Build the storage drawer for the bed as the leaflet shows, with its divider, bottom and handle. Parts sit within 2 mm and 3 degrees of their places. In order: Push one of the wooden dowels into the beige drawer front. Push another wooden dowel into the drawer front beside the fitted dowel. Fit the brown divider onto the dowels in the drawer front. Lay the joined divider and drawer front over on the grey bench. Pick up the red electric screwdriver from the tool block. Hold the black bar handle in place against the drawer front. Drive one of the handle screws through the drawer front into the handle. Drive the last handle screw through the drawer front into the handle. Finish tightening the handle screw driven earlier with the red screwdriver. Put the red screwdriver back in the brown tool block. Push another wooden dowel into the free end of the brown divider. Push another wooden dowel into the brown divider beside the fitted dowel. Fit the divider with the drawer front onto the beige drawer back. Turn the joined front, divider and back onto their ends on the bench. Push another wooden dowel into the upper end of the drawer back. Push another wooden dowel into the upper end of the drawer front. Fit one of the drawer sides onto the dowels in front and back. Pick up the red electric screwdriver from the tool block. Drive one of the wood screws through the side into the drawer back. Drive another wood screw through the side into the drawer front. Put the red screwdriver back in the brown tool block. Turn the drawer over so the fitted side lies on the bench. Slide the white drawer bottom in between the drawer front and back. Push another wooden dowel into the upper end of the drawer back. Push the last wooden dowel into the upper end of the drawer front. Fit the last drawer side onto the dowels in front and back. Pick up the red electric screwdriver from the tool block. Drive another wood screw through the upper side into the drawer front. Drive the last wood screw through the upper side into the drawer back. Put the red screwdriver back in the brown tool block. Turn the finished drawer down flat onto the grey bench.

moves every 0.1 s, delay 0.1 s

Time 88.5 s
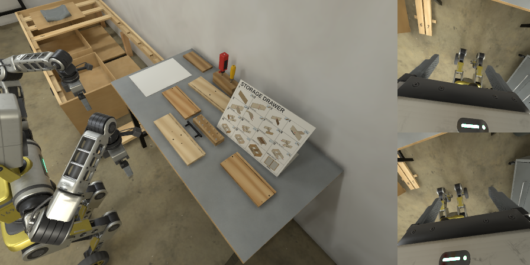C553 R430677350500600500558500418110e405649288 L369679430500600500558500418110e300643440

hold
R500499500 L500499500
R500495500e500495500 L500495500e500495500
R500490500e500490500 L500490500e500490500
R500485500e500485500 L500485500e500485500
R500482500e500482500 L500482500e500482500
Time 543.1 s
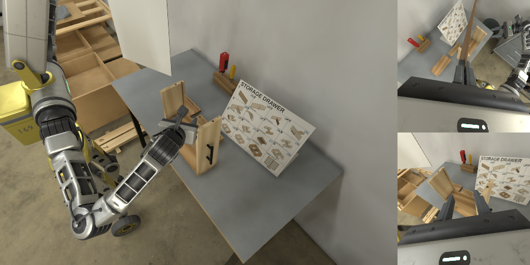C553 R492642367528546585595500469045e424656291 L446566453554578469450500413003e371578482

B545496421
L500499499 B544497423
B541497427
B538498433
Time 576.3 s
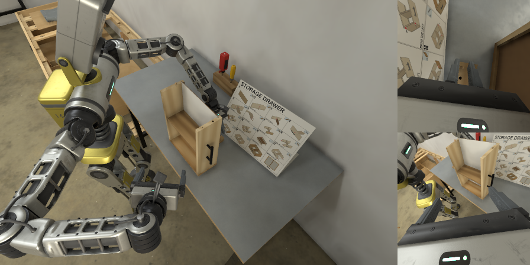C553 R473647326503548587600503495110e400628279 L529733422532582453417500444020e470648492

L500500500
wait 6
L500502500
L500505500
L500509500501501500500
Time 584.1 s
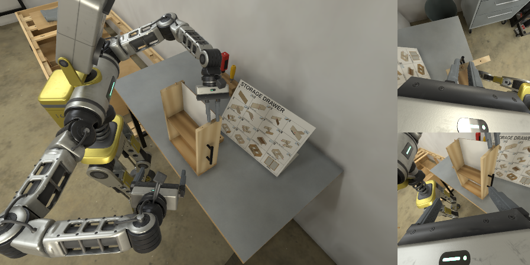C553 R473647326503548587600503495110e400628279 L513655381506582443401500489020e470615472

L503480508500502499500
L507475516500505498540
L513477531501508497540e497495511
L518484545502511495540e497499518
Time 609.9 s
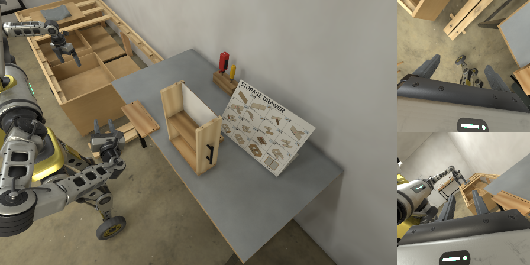C553 R403669392464492593581547535040e399628290 L310701528500600500595500470105e246636498

R484549532502513526500
R488550532500513525500
R492552532499512523500
R495554533498511523500
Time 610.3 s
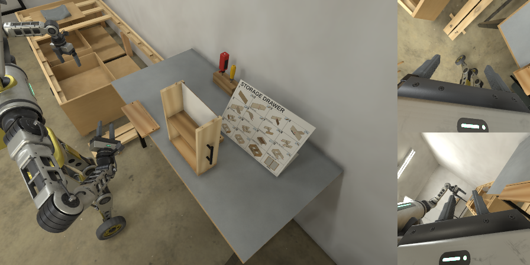C553 R398690406488481597563574522040e411652299 L310701528500600500595500470105e246636498

R498554533497511523500
R500554533497511522500
R501554533497510521500e496553533
R502555533496509521500e492548534
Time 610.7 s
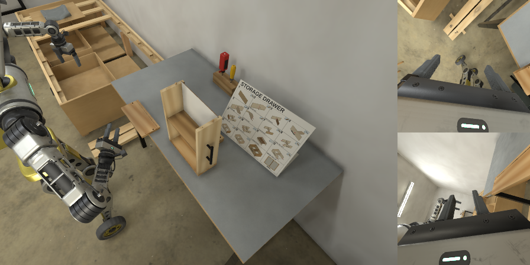C553 R397713420509484598538592512040e412678313 L310701528500600500595500470105e246636498

R504555532495508521500e489543534
R505555532495508520500e486538534
R507551532496507518500e486533535
R508546531496506515500e487527534
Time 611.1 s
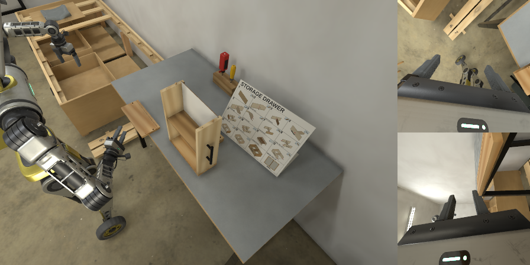C553 R399737434523494597511599504040e407695328 L310701528500600500595500470105e246636498

R509533528497504510500
R508519525498502506500
R506509519498501503500
R504503512
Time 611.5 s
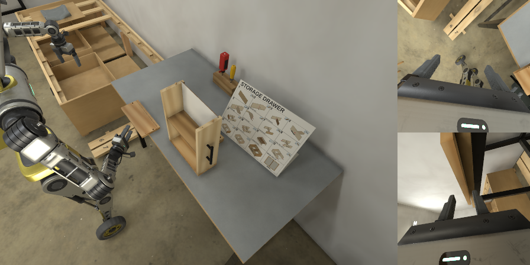C553 R402747445528500596500600500040e404701339 L310701528500600500595500470105e246636498

R502500505
hold
hold
R500500500
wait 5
R501500503
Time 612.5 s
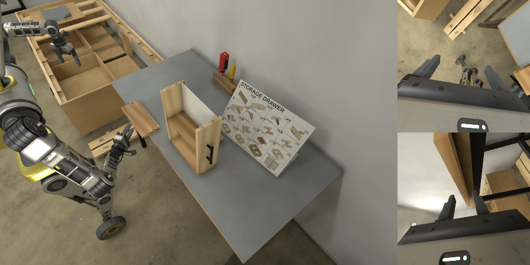C553 R403747446528500596500600500040e404701339 L310701528500600500595500470105e246636498

R502500507
R504500514501501500500
R505500519
R506499521
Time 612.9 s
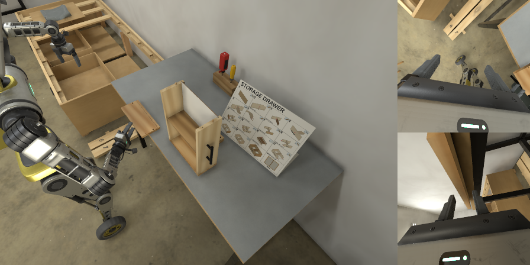C553 R404747451528499596500600501040e403703344 L310701528500600500595500470105e246636498

R507499520
R505500516
R503500511500501500460
hold
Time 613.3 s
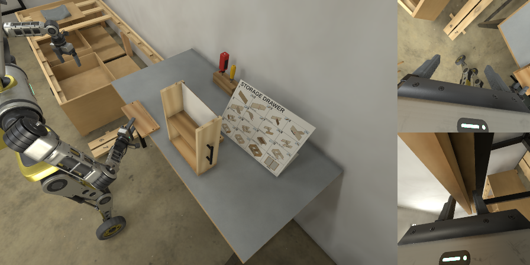C553 R406746458529499596500600501026e402704349 L310701528500600500595500470105e246636498

R501500501
hold
hold
R500496500
R501489499
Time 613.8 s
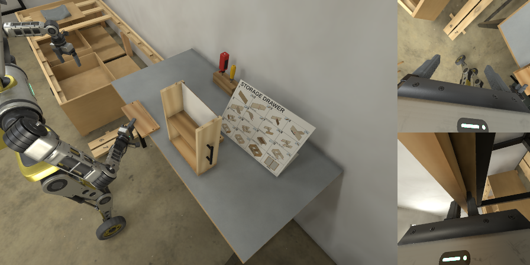C553 R407746459529500596500600500015e402704349 L310701528500600500595500470105e246637498

R502477499502500501500e508493491
R504467498504501502500e509492488
R507455496507503504500e508492484
R510449493510505507500e507492481
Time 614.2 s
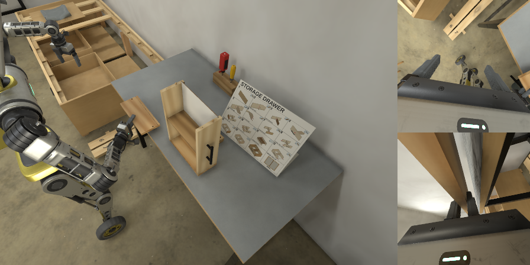C553 R408736458530498595497600503015e405701346 L310701528500600500595500470105e246636498

R514444490512506510500e506491482
R517443489514507511500e505491484
R518443488515507511500e505492487
R518444488516507512500e504494489
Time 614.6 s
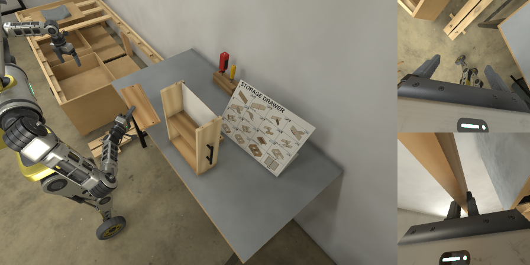C553 R415709453542485590481595524015e408697336 L310701528500600500595500470105e246636498

R519444487517507513500e504494491
R519444486518506513500
R520445486519506513500
R521446485519506514500
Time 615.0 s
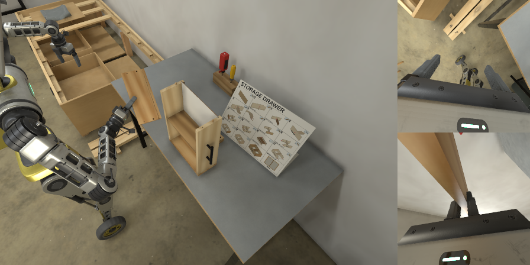C553 R423686447554473580467580550015e409695333 L310701528500600500595500470105e246636498

R522446484520506515500
R523446483522505515500e505497504
R523448482523505516500e505498508
R524449481524505516500e504500511
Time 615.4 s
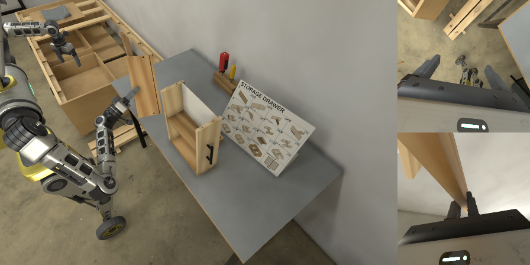C553 R433663440568465565456551573015e411694334 L310701528500600500595500470105e246636498

R525452481525505516500e503502514
R526455480526505516500e503503518
R526460480527504516500e502504519
R526464480527503516500e501504521
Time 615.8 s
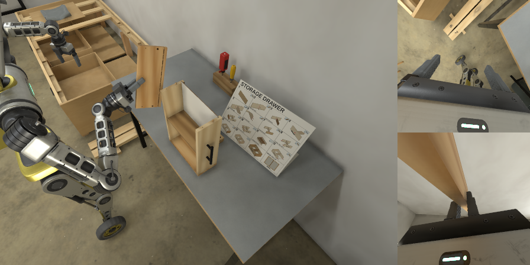C553 R444644431581463546454508588015e412695341 L310701528500600500595500470105e246636498

R526469480527503515500e501504522
R525473480527503514500e500503524
R525479480527503514500e499503524
R525483479528503514500e498503524
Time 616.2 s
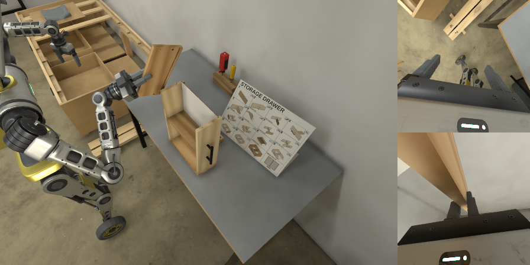C553 R455633423590468528461463584015e412696351 L310701528500600500595500470105e246636498

R525488480528503513500e497503523
R526492480528503513500e496503522
R526498480529502513500e494503520
R525502480529502512500e493503518
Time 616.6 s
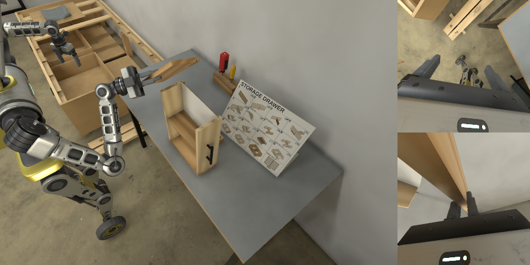C553 R467630414597479513475425561015e410697361 L310701528500600500595500470105e246636498

R525506480529503511500e492504517
R525511480529504510500e491505516
R525518481528503510500e489507513
R523524482527503509500e487508509
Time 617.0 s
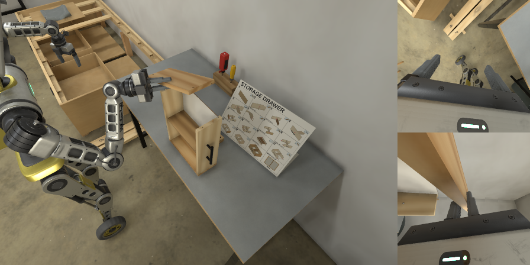C553 R478635405600492502492403524015e407699368 L310701528500600500595500470105e246636498

R518528485522503508500e486509504
R513528490515502505500e485510499
R507525495508501502500e486510495
R502520498e488508493
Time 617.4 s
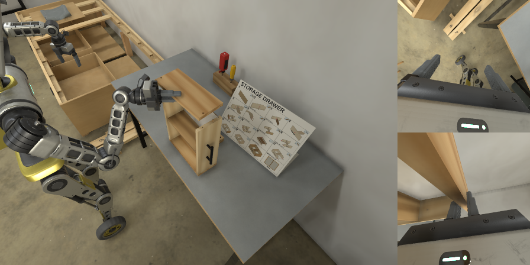C553 R484646401600500498500400500015e401703368 L310701528500600500595500470105e246636498

R500514499501500500500e492506494
R499508500
R499503500
hold
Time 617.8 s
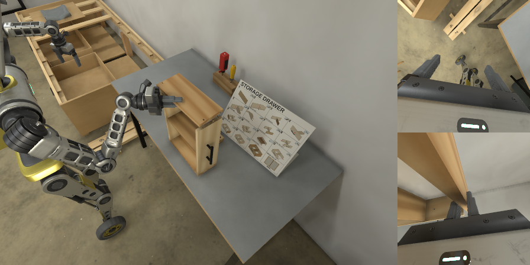C553 R484651401600501498501400500015e398705366 L310701528500600500595500470105e246636498

R500499500
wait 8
R500500500500501499500
R501500499500503499500
R501501499499504499500
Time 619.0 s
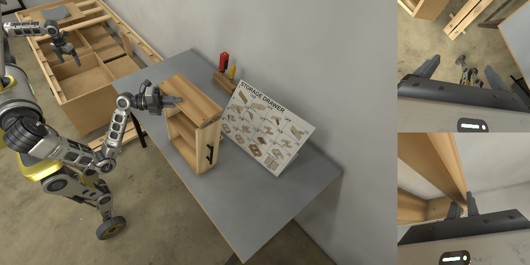C553 R484651401600500497500400500015e398705367 L310701528500600500595500470105e246636498

R501501499499504500500
R501503499500503500500
R501504499500502499500
R500505499500501499500
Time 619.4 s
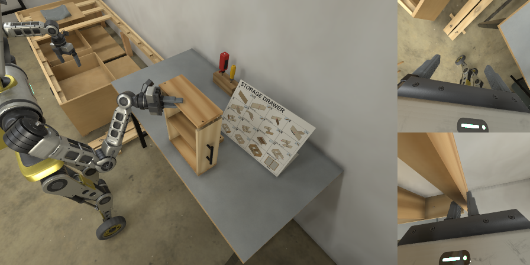C553 R485652400600500492500400501015e397705368 L310701528500600500595500470105e246636498

R500505500
R500505500
R500505500
R500504501
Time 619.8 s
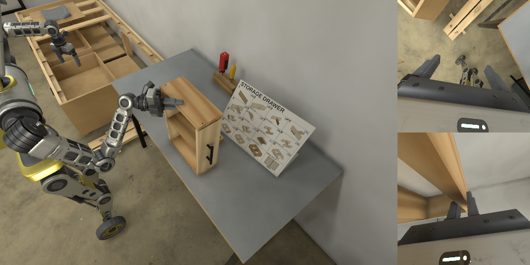C553 R485654400600499491499400500015e396706367 L310701528500600500595500470105e246636498

R500504501
R500504501
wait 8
R500502501
hold
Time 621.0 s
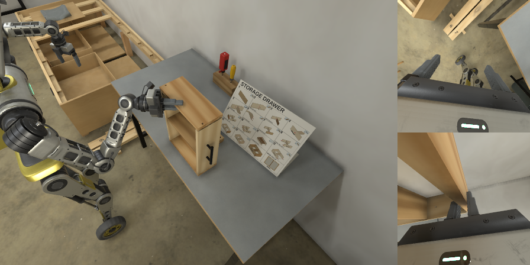C553 R485654400600499491499400500015e396706367 L310701528500600500595500470105e246636498

R500502501499501501520
hold
R500501500499500501500
R500500500
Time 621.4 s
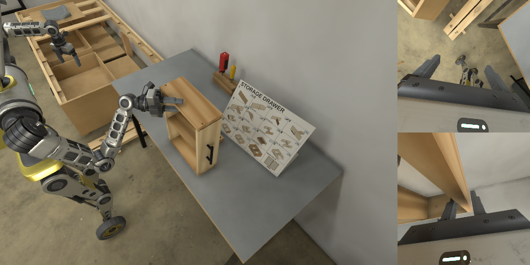C553 R485655400600500491500400500035e396706368 L310701528500600500595500470105e246636498

R499500499
R494500501
R487500501e495502499
R477499503e490504499
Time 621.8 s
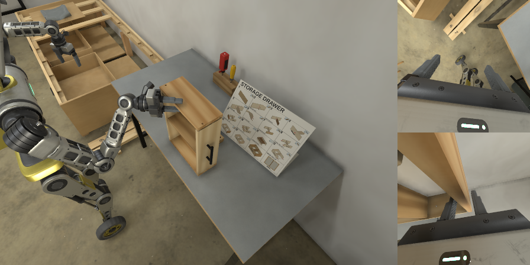C553 R483655400600500491500400501035e395707367 L310701528500600500595500470105e246636498

R471497505498500499500e487505501
R473487512495498496500e494503503
R481476521490496492465e505498504
R491462530485494488500e519490505
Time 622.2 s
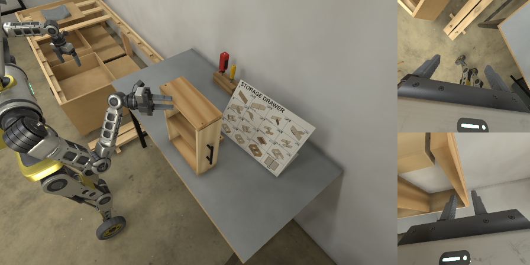C553 R472651404600496493496400506033e392708368 L310701528500600500595500470105e246637498

R497453539481492484500e529483505
R498450543478492482500e532480504
R496450544477493480500e532478504
R492451545476494479500e531476503
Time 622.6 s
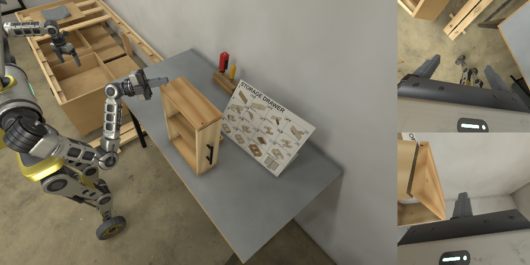C553 R470631420596473508472410532000e405699371 L310701528500600500595500470105e246636498

R489454547476494478500e530474503
R485456547476495477500e528473502
R482459547476496476500e526472502
R479463546477497475500e524471502
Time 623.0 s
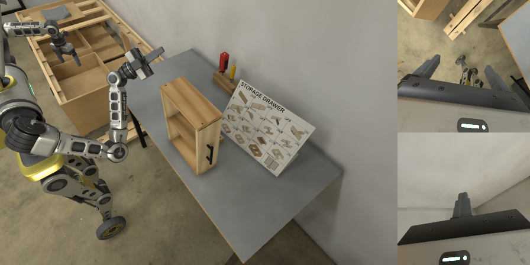C553 R464612440582449528443440556000e417688373 L310701528500600500595500470105e246636498

R477468546477498474500e522470502
R476472544478499473500e520470502
R475476543478499473500e518469502
R474481542479499473500e516469501
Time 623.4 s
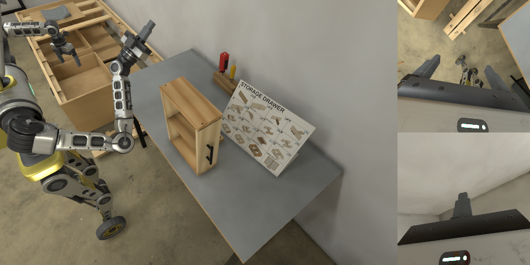C553 R455598459558435549428486568000e425675374 L310701528500600500595500470105e246637498

R473486540480500472500
R473491538480500472500
R474495536481501471500
R476499534482501471500
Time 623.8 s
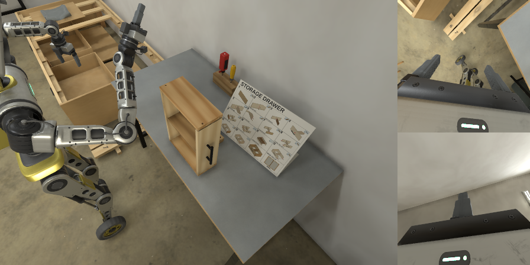C553 R443593476531434568433536565000e430663376 L310701528500600500595500470105e246636498

R477504533482501471500
R478508530482500470500
R480512527483500470500
R484515524484500470500
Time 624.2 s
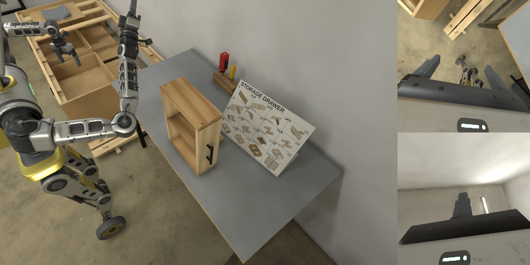C553 R434595490505446584459576551000e432654378 L310701528500600500595500470105e246636498

R487518521484500470500
R491523518484500470500
R494525515485499469500
R497528512485498469500
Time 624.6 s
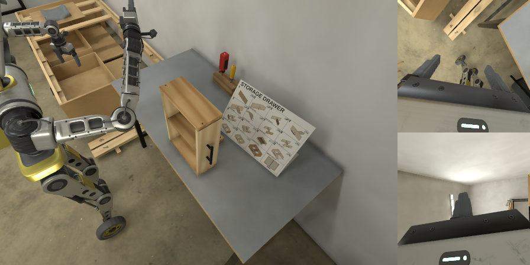C553 R429603498486469594499595531000e429656385 L310701528500600500595500470105e246636498

R501529508484498470500
R506530504484497470500
R510531500484497470500e503480499
R514533495484496470500e504479497
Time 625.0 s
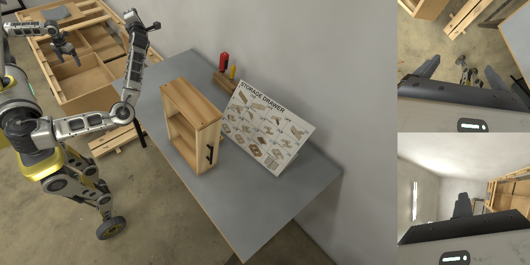C553 R430615501475500597541591511000e429649386 L310701528500600500595500470105e246636498

R519532490483495470500e503478498
R523531485482494471500e502478498
R527530480481493472500
R531529472481492473500
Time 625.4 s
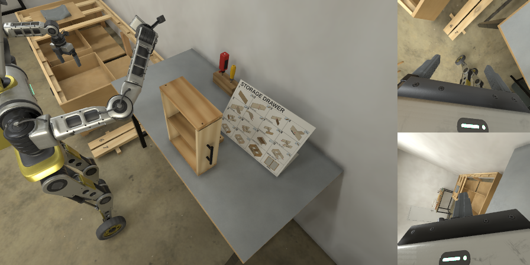C553 R438629496475535590576565496000e430640385 L310701528500600500595500470105e246637498

R534527466480492474500
R537523460479492475500
R538519454478491477500
R537515448477490480500
